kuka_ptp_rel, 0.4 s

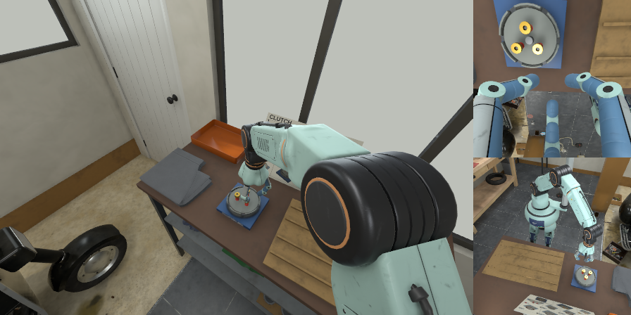R joints -47 44 75 -3 57 166, 414 448 196, 0 1 -100, -47 -89 -1, 40, tips 0 -28 147, 24 14 147, -24 15 147. Torso joints 321. Base. Camera 35 255 776, 59 40 -70, 56 -83 0

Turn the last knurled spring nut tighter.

PTP_REL {A1 -0.07, A2 -1.19, A3 1.13, A4 0.00, A5 0.04, A6 0.07}
GRIP(40.1)
